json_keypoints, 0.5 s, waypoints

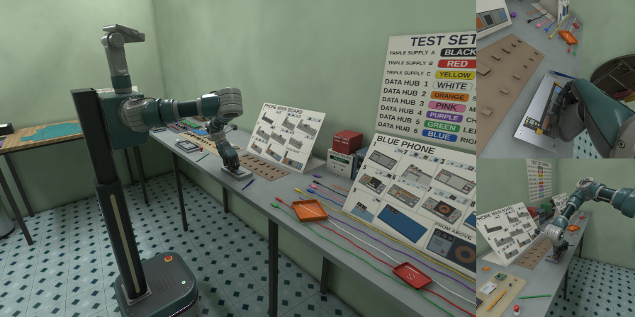R 429 -218 27, 7 -1 -100, -5 -100 1, 14, tips 17 26 106, 17 67 108, 6 43 71, -10 41 63, -21 40 57. Base. Camera -192 -1189 565, 51 76 -39, 82 -58 -5
{"arm": {"points": [420.6, -216.6, 146.7, 430.2, -201.0, 26.9, 428.5, -235.0, 27.2], "thumb": [17.0, 26.0, 105.8], "index": [17.2, 66.6, 108.0], "middle": [6.2, 43.4, 71.2], "ring": [-9.8, 40.7, 63.4], "little": [-21.0, 39.9, 57.4]}, "base": [0.0, 0.0, 0.000]}

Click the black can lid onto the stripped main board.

{"arm": {"points": [421.2, -210.4, 143.8, 431.6, -201.4, 23.5, 429.4, -233.8, 25.3], "thumb": [16.4, 27.3, 105.7], "index": [17.2, 65.0, 107.6], "middle": [6.3, 43.4, 70.4], "ring": [-9.8, 40.7, 62.6], "little": [-21.0, 40.0, 56.9]}, "base": [0.0, -0.1, 0.000]}
